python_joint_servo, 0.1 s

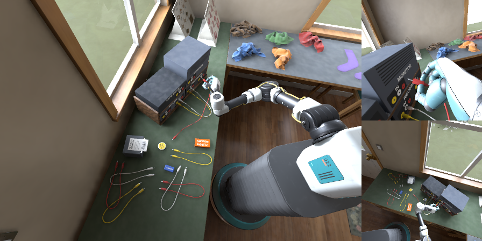R joints -15 58 102 -13 -107 160, 303 -669 235, 35 -73 -58, -77 -58 27, 1, tips 18 35 106, 20 56 107, 6 45 63, -10 43 56, -22 42 51. Torso joints 366. Base. Camera 638 12 1054, -13 -46 -88, -98 21 3
arm.servo_j([-0.256, 1.018, 1.776, -0.219, -1.861, 2.793])
arm.gripper.move(0.001)
arm.move_thumb(0.018, 0.035, 0.106)
arm.move_index(0.020, 0.056, 0.107)
arm.move_middle(0.006, 0.045, 0.063)
arm.move_ring(-0.010, 0.043, 0.056)
arm.move_little(-0.022, 0.042, 0.051)
torso.move(0.366)
base.move(0.000, 0.000, 0.000)

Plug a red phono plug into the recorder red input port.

arm.servo_j([-0.349, 1.063, 1.736, -0.016, -1.796, 2.868])
arm.gripper.move(0.000)
arm.move_thumb(0.019, 0.043, 0.102)
arm.move_index(0.021, 0.048, 0.102)
arm.move_middle(0.006, 0.044, 0.063)
arm.move_ring(-0.011, 0.043, 0.056)
arm.move_little(-0.021, 0.041, 0.052)
